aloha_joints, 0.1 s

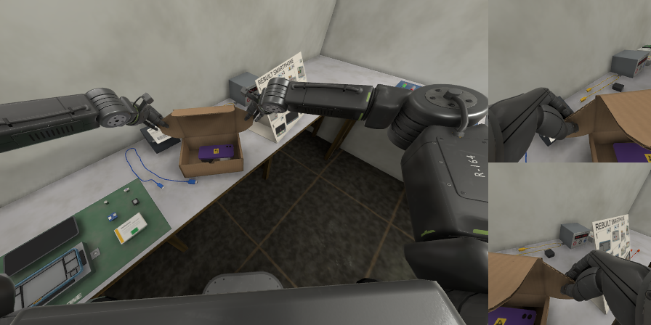R joints 98 31 -103 91 58 -49 102, 642 -43 173, 13 48 -87, 96 -26 0, 0, tips 12 34 105, 19 43 105, 3 45 105, -11 46 103, -23 40 91. L joints 112 58 -121 101 64 -40 95, 617 249 173, 20 -45 -87, -91 -42 1, 0, tips 12 -33 104, 16 -43 105, 4 -44 105, -11 -45 103, -23 -40 92. Torso joints 675. Base. Camera 130 -4 539, 63 -4 -78, -6 -100 0
[1.951, 1.004, -2.114, 1.769, 1.113, -0.691, 1.656, 0.00, 0.012, -0.033, 0.104, 0.016, -0.043, 0.105, 0.004, -0.044, 0.105, -0.011, -0.045, 0.103, -0.023, -0.040, 0.092, 1.703, 0.543, -1.799, 1.592, 1.009, -0.861, 1.777, 0.00, 0.012, 0.034, 0.105, 0.019, 0.043, 0.105, 0.003, 0.045, 0.105, -0.011, 0.046, 0.103, -0.023, 0.040, 0.091, 0.675, 0.000, 0.000, 0.000]

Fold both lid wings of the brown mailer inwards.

[1.933, 0.977, -2.083, 1.867, 0.912, -0.906, 2.027, 0.00, 0.015, -0.056, 0.094, 0.016, -0.032, 0.100, 0.004, -0.039, 0.102, -0.010, -0.039, 0.101, -0.023, -0.040, 0.092, 1.702, 0.493, -1.791, 1.654, 0.886, -1.076, 2.076, 0.00, 0.016, 0.058, 0.094, 0.017, 0.032, 0.100, 0.004, 0.038, 0.102, -0.010, 0.041, 0.101, -0.023, 0.040, 0.091, 0.675, 0.000, 0.000, 0.000]
